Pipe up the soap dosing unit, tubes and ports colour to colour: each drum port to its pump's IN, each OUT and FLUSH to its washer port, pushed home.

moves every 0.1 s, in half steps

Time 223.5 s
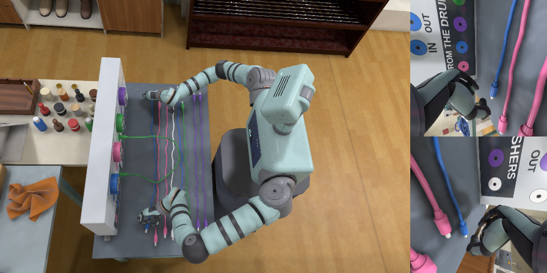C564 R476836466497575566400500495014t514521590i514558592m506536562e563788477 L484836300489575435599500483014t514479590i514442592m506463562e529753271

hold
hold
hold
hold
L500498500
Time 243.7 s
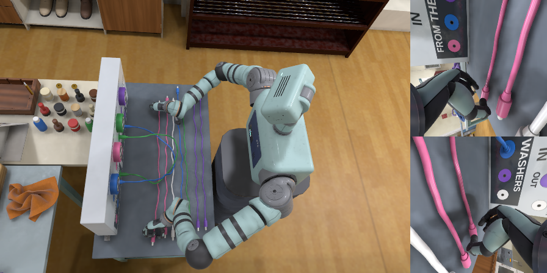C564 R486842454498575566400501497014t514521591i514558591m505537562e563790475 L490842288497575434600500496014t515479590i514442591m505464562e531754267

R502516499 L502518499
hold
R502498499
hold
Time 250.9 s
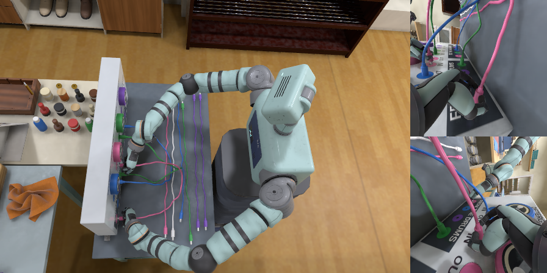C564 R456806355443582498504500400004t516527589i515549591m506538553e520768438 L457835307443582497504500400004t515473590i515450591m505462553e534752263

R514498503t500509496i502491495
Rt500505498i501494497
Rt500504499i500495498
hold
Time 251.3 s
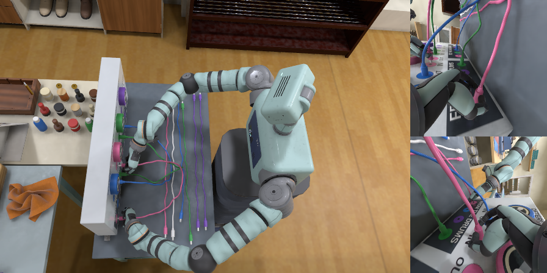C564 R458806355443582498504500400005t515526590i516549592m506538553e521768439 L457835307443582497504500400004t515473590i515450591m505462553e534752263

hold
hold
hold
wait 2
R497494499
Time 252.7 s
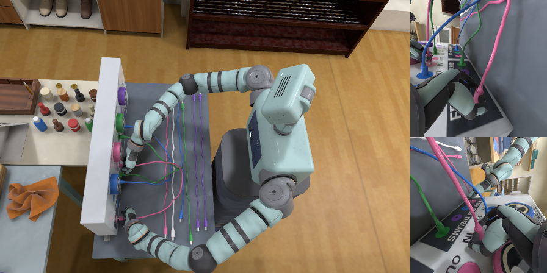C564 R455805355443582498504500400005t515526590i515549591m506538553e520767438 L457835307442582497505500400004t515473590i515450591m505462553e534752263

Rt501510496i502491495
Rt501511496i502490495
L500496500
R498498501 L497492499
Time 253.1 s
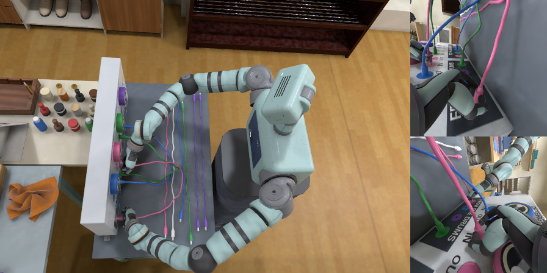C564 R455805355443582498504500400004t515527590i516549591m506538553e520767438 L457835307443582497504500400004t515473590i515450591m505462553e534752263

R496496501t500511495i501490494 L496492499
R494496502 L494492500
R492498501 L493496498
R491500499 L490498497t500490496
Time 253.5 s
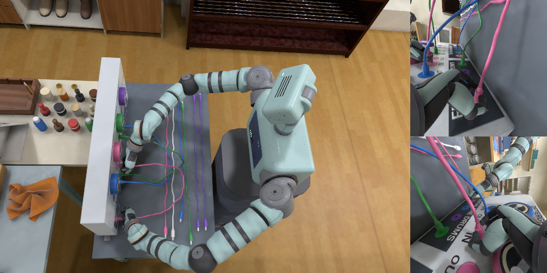C564 R455805354443582498504500400004t515527589i515549591m506538553e520767437 L457834307443582497504500400004t516473590i515450591m505462553e534752263

R490500501 L491500499
R491498505 L492498501
R491498505 L492496501
L496496499
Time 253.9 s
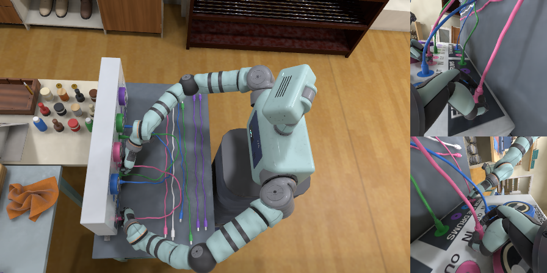C564 R454805355443582498504500400004t516527589i515549591m506538553e520767436 L456834307443582497504500400004t515473589i515450591m505462553e533752264

R496496501
hold
hold
L496496499
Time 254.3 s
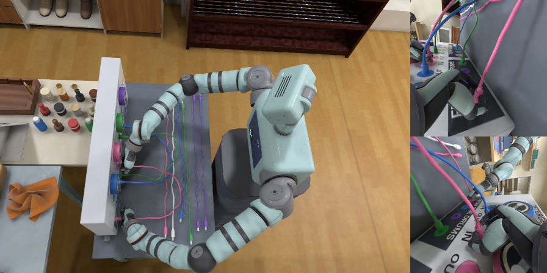C564 R454805354443582498504500400004t516527589i515549591m506538553e520767436 L456834307443582497504500400004t515473589i515450591m505462553e533752264

hold
hold
R501498502t500505498i501494497 L500496500t500495499i501506497
R505498502t500499500i500499500 L504496501t501500500i500501500
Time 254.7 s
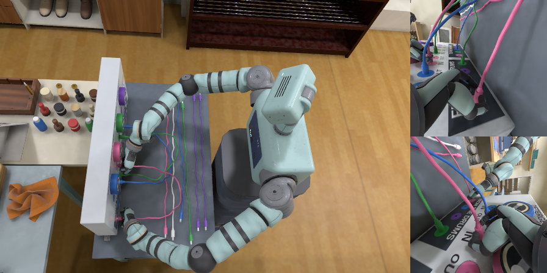C564 R454805354443582498504500400004t516527589i515549591m506538553e520767436 L456834307442582497504500400005t515473590i515450591m505462553e533752264

R505498502i500501500 L506496500t500501500i500499500
R510496503t500499500i500501500 L509496501t500501500i500498500
R517494505t500498500i500502500 L515494501t500502499i500498499
R521494505t500497500i500502499 L520492501t500503499i500498499
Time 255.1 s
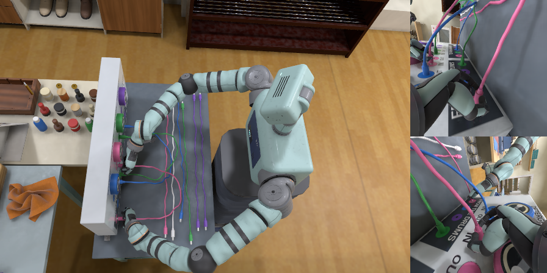C564 R455805355443582498504500400008t516524590i515552592m506538553e520767438 L458834307443582497505500400008t516475590i515447591m505462553e534751262

R523494505t500496500i500503499 L520492501t500504500i500497500
R518494504t500498500 L517494500t499502500i499496500m500501502
R510496503t499500500i499503500m500499504 Lt499500501m500501505
Ri499503501m500498506 Lt499500501m500502506
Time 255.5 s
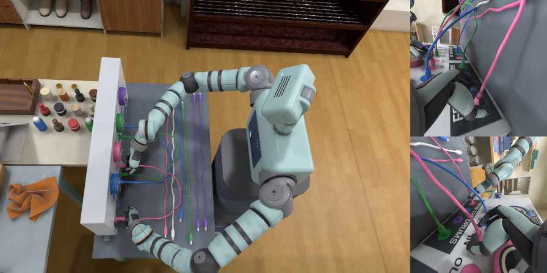C564 R458805355443582498504500400011t515522590i515555591m506537555e521768440 L460833306442582497505500400012t515478590i514444591m505463556e536750260

Rt499500501m500499507 Lm500501506
Rm500500505 Lm500500505
Rm500501504
hold
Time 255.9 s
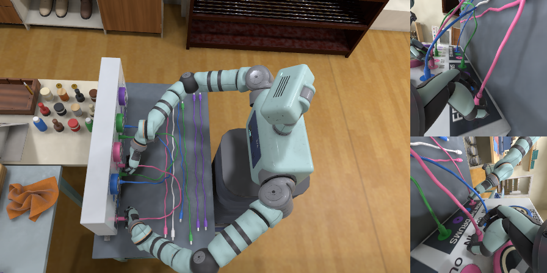C564 R458805355443582498504500400012t515522590i514557592m506537561e521768440 L460834306443582497505500400012t514478590i514443591m505463562e536750260

L505494502
R503496503
hold
hold
R500498500t500503500i500497500 L501498502t500497500i500502500
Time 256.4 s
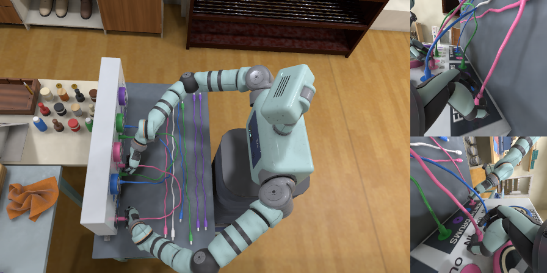C564 R458805355443582498504500400012t515522590i514557592m506537562e521768440 L460833306443582497505500400012t514478590i514443591m505463562e536750260

Rt500505500i501495500 Lt500495500i500504500
Ri501495500 Li500504500
Ri501495500 L501496502i500505500
R501496502i500495500 Li500505500
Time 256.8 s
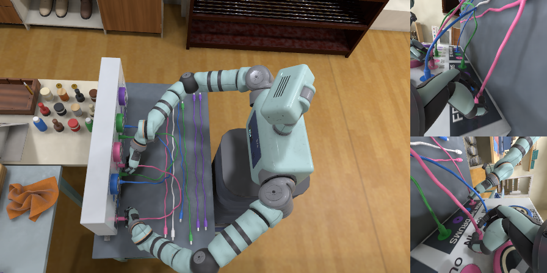C564 R458805355443582498504500400006t515526590i515552592m506537562e521768440 L460834307443582497505500400006t514474591i515447591m505463562e536750260

Rt500501500i500495500 Lt500499500i500505500
Rt500502500i500495500 Lt500498500i500505500
Rt500503500i500499500 Lt500498500i500505500
Rt500504500 Lt500497500i501505500
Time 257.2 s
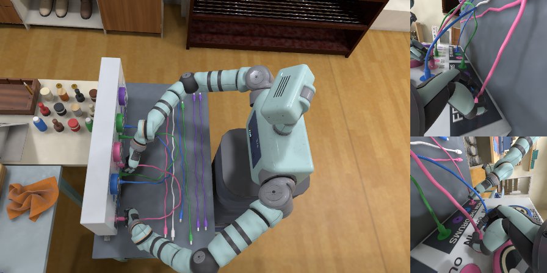C564 R458805355443582498504500400002t515528591i515547592m506537562e521768440 L460834307443582497505500400002t515472591i515452592m505463562e536750260

Rt500501499i500497498 Lt500501500i500501500
R503496501t500504497i501493496m500500498 Lt501497498i501504497
R500494500t501507495i502490494m500500497 L501494502t501493496i501507495m500500497
R498496501t501509495i502489494 L496496501t501491495i502509494
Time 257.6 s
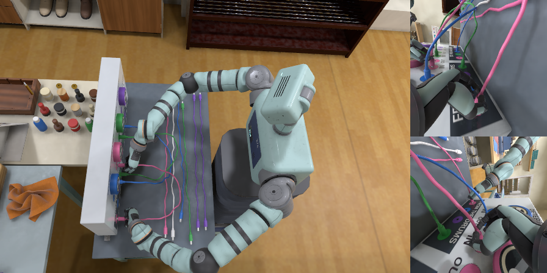C564 R458804355443582498504500400001t515528590i515547592m506537560e521768440 L460833307443582497505500400001t515472591i515453592m505463561e536750260

R492498503m500500497 L492498501t501490495i502510494
R486498503 L485498501m500500497
R482498502m500500497 L481498500
R478500499 L478498497m500500497
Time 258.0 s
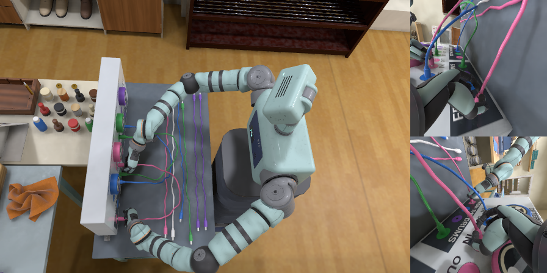C564 R457804355443582498504500400000t516528590i518545591m506537557e520767438 L459833307443582497505500400001t517472590i518454592m505463557e535751262

R477502500 L475500496
R474504503i499491495m500500498 L473502497i499509495m500500498
R472506506500500500500 L472502499
R472504506 L470502500m500500498
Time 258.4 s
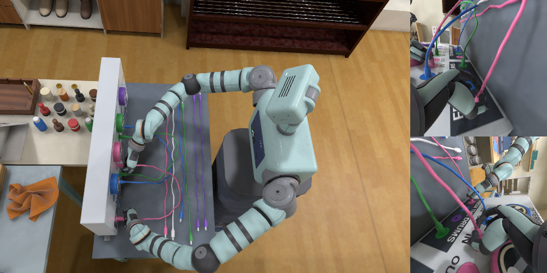C564 R456804355442582498505500400000t518528589i519545591m506537555e520767437 L459833307442582497504500400000t517471590i519454591m505463555e534752263

R472504506m500500498 L472500499
R474502505
R480502503 L480500497m500499499
R480502503
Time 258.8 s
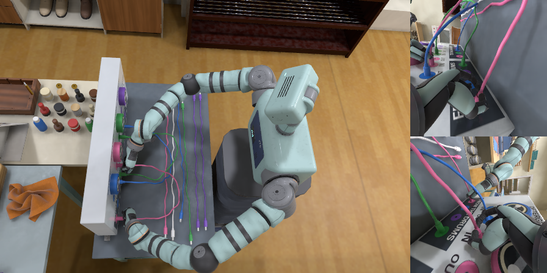C564 R455804355443582498504500400000t518529589i520546591m506537553e520767437 L457833307443582497504500400000t518471590i519454591m505463554e533752264

hold
hold
R492502503t498506501i497493498 L493498498t498493500i498508498
R503500503t498494511i496503508m500500504 L504498499t499506511i497497509m500501504
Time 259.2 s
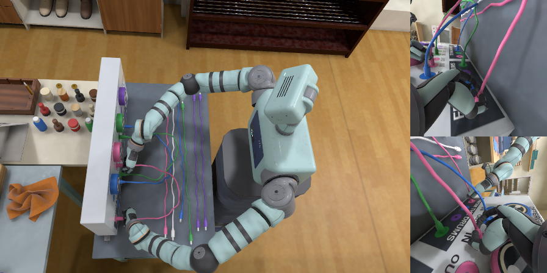C564 R456804355443582498504500400000t516529591i517546592m506537553e520767437 L458833307442582497505500400001t516471591i517453592m505462553e534752263

R503500503t497474516i496525515m499500506 L504498501t498525515i497474515m500501507
R499498504t495467512i496539512m499500507 Lt495534512i497464512m500500506
Rt498473504i497538504m500500505 L500498500t498528504i498468504m500500505
R510492503t499486499i499518498m500500504 L509490501t498515499i498483498m500500504
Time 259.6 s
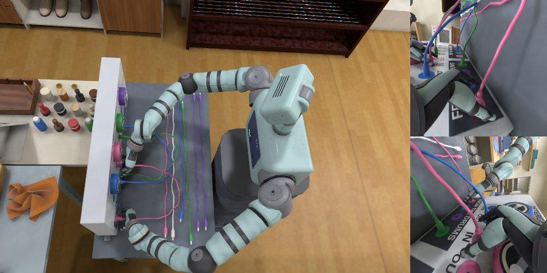C564 R455805355443582498504500400051t513497605i513584605m505537561e520767438 L458834307443582497505500400050t513503605i513419606m505463561e534751262

R520482503t500494499i500504499 L520480501i499494499
R533474503500502500500 L527470503500498500500m500500501
R560464508500512500500 L529456503500488500500
R583456517501526502500 L530444502498476501500
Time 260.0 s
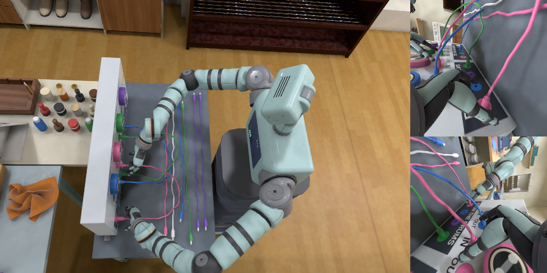C564 R465799356443582502498501400055t513493604i513585605m505537562e521767443 L463826306443582493511499401055t513506604i512415605m505463562e537744258

R585458535501534502500 L532438501498470501500
R578468557501536502500 L532436501499468503500
R556484580503534501500 L532436501499468503500
R534498596503534501500 L532438499498470501500
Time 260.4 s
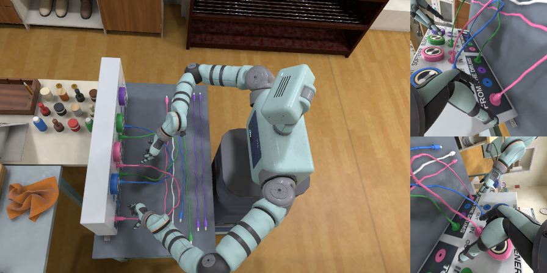C564 R480793371443581517472501404055t513493604i513585605m505537562e526769454 L470813306445580478535499406055t513507604i512415605m505463562e539728255

R523506604503534501500 L530438500498470501500
R517510607503532501500 L530438500498468501500e506438511
R515510607503532501500 L533440499498468501500e507440512
R515512607503532501500 L535446496496468501500e509454507
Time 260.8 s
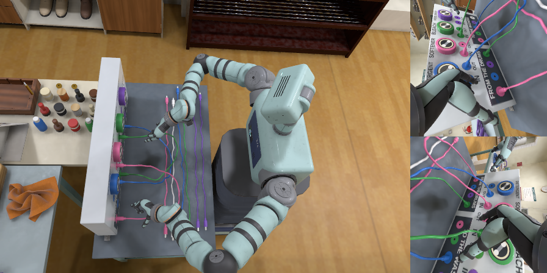C564 R483796394448580531449501414055t513493604i513585605m505537562e536771469 L477800305451580465557498418055t513507604i512415605m505463562e541714256

R514510605503532501500 L537460495496468501500
R513510606504530501500 L540476494498470501500
R513512606504530501500 L543492491498470501500
R514510605503532501500 L547506489498468501500
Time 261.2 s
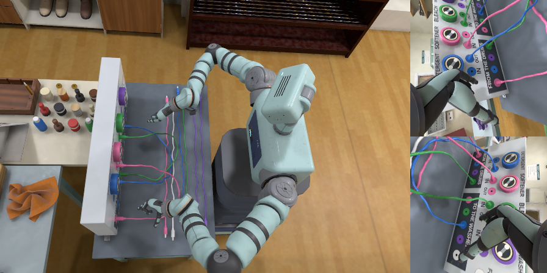C564 R486799418457579544431502428055t513493604i513585605m505537562e548768482 L487796303461579453575498434055t513507604i512415605m505463562e543711256

R514510605503532501500 L549518489496468501500
R514510605503532501500 L548530487497470503500e477528513
R514510605503532503500 L543540489497470503500
R514512603503530503500 L535544490498468501500
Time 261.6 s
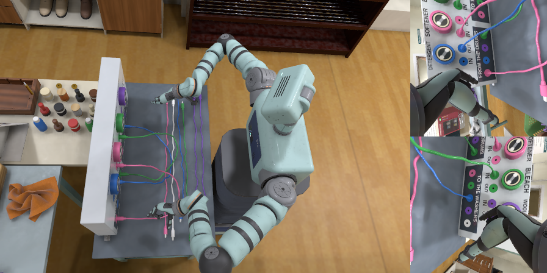C564 R489801439466578553417502444055t513493604i513585605m505537562e561762493 L496803300470578445587498450055t513507604i512415605m505463562e538717258

R512522598503532501500 L524550489498468501500
R512540587503534501500 L514556491496468501500
R507558561503532501500 L506560494496468501500e464558536
R502572535503530501500 L502564495499470503500e469556537
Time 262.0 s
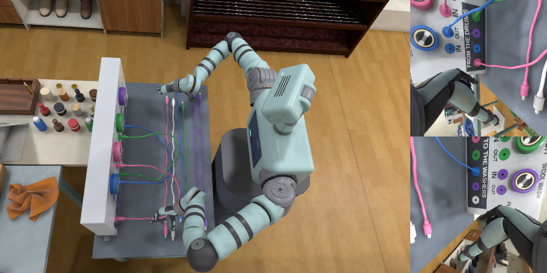C564 R492812459481577561405501468055t513493604i513585605m505537562e570762496 L500817298486576437597498476055t513507604i512415605m505463562e531730264

R500580517503528501500 L500566494499470503500
R501586508503526501500 L499566492498468501500
R501586504503524503500e492566460 L499564492499468503500
R501580502503522503500 L500558494499472503500
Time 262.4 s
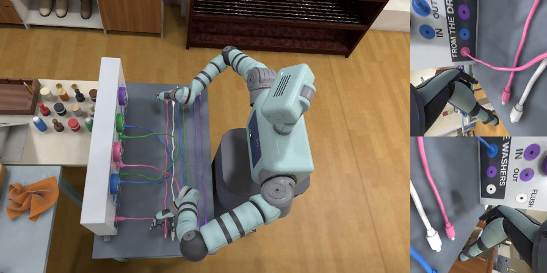C564 R492832462492575565401500488055t513493604i513585605m505537562e569777489 L499833296501575434600499501055t513507604i512415605m505463562e527744272

R502546499501514502500 L503534497500484500500
R503512497 L504510499
L502498499501500502500
L502496499
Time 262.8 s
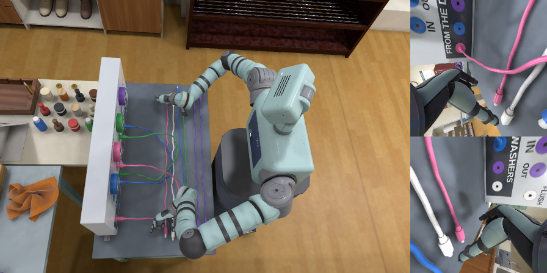C564 R492836462495575565400500492055t513493604i513585605m505537562e569781485 L500836296504575434600500505055t513507604i512415605m505463562e526748274

hold
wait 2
R499496498 L501498497
L501498497
R501498497 L501498497
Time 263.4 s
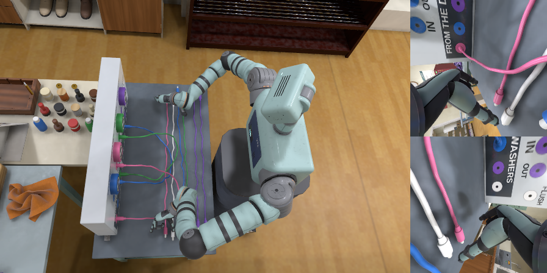C564 R491836462495575565400500492055t513493604i513585605m505537562e569781485 L499836296503575434600500505055t513507604i512415605m505463562e526748274

hold
hold
L502498499
R496500495t500505499i500495499 L496502501t500495499i500505499
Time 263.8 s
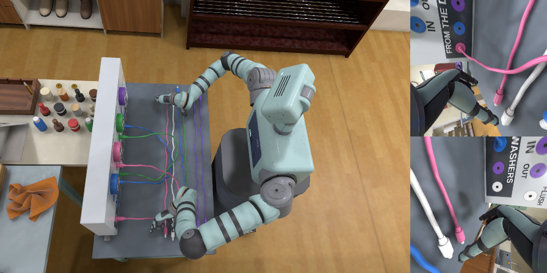C564 R491836462495576565400500492055t513493604i513585605m505537562e569781485 L499836296503575434600500505055t513507604i512415605m505463562e526748274

R486508490500496500500t500508496i500489492 L487510505500504500500t500491495i500511492
R486516490t500511490i500488489 L487518505t500487489i500511489
R497524497500498500500t500512487i500490487 L496526501500502500500t500488487i500510487
R501524502t500511490i500491493 L501524497t501489491i501509493
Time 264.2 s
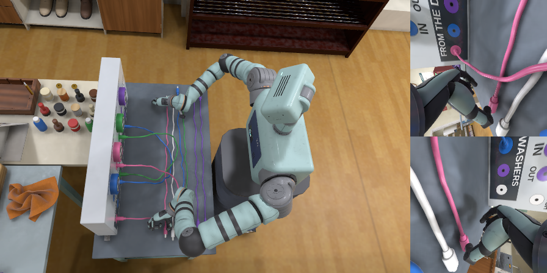C564 R489840460494576565401500490035t513506596i513570595m505537562e567783483 L497840297502575434600500503034t513493595i513429595m505463562e526752276

R494512502t501511494i501490497 L495514493t501490495i501510496
R488504502t501509497i501491499 L488506491t501490498i501509499
R484504504t501506499 L486506490t502495500i501505500e496498506
R488502502t500502500i500496500 L488508491i500504500
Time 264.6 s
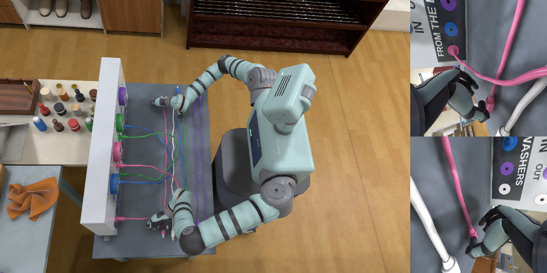C564 R487843462493576565401500490019t514517590i514560592m505537562e565784482 L495842296502575434600500503017t511482590i514440591m505463562e526752276

R496502501i500498500 L497508491i500502500
R503500501t500501500i500499500 L506508492t503500501
R509500501 L511504494t503502501i500501500
R513498500t500502499i500497499m500500499 L516504496t504500501i501503499m500500499
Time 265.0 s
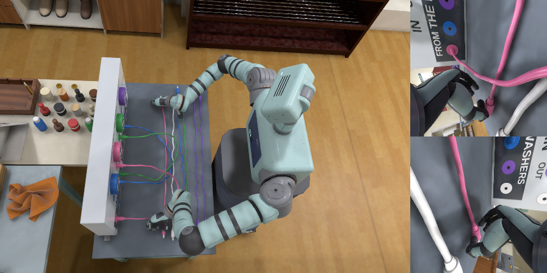C564 R487844462494576565401500490016t514519590i514558592m505537562e565784482 L495843295502575434600499503014t510480589i514442591m505463562e526753276

R511496496t500502500i500500499m500499500 L514504497t504497500i501506498m500500497
R509498497i500501500m500499500 L514506497t504494500i501509497
R509500497m500500501 L515506499t504502502i499497501m500500501
R511502496 L513508502
